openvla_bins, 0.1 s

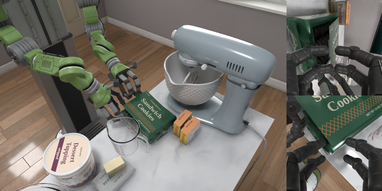R -88 63 842, 57 58 58, 8 66 -74, 35, tips 19 -22 145, 18 28 147, -18 25 146, -18 -25 146. L -30 -4 852, 56 76 -32, 16 -48 -87, 9, tips 18 8 131, 18 -17 130, -18 -8 130, -18 8 131. Camera 680, -6 -72 -70

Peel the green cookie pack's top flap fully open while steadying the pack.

128 128 128 128 128 128 100 128 127 128 128 128 128 128 128 128 128 128 128 129 128 126 129 128 128 13 128 127 128 128 128 128 128 128 128 128 128 128
